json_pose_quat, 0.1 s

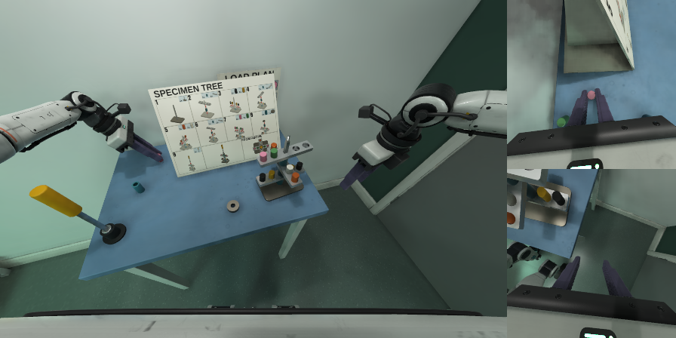R 450 -302 892, 8 4 -100, 44 -90 0, 56. L 620 379 830, 17 -39 -91, -92 -40 0, 19. Base. Head 0 50. Camera 147 0 1307, 65 0 -76, 0 -100 0
{"right": {"position": [0.450, -0.302, 0.892], "rotation": [0.008, -0.973, -0.227, -0.045], "gripper": 0.056}, "left": {"position": [0.620, 0.379, 0.830], "rotation": [0.119, 0.817, -0.534, 0.181], "gripper": 0.019}, "base": [0.000, 0.000, 0.000], "head": [-0.001, 0.870]}

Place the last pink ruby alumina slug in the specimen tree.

{"left": {"position": [0.620, 0.379, 0.832], "gripper": 0.012}}
